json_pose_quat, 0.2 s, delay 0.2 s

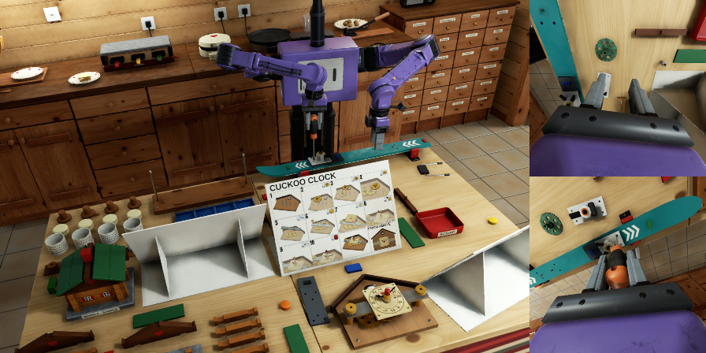R 396 -76 237, 2 -2 -100, -7 -100 2, 33. L 527 139 211, -1 0 -100, 100 0 -1, 42. Base. Camera 1932 -328 1078, -82 2 -57, 7 100 -6
{"right": {"position": [0.396, -0.076, 0.237], "rotation": [0.010, 0.999, -0.036, 0.009], "gripper": 0.033}, "left": {"position": [0.527, 0.139, 0.211], "rotation": [0.002, -0.708, -0.706, 0.002], "gripper": 0.042}, "base": [0.000, 0.000, 0.000]}

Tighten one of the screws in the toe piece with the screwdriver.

{"right": {"position": [0.398, -0.079, 0.237], "rotation": [0.005, 0.864, 0.503, 0.014], "gripper": 0.000}, "left": {"position": [0.526, 0.139, 0.211]}}
